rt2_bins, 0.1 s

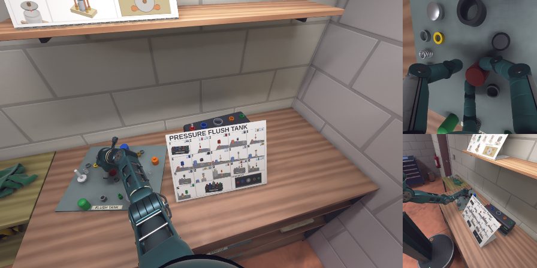R 597 431 49, 21 42 -88, -39 -79 -47, 32, tips 0 -21 151, 22 13 152, -22 13 152. Base. Camera 112 0 751, 71 0 -70, 0 -100 0

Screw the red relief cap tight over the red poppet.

0 128 128 128 128 128 128 231 128 128 128 128 128 128 128 128 128 128 128 128
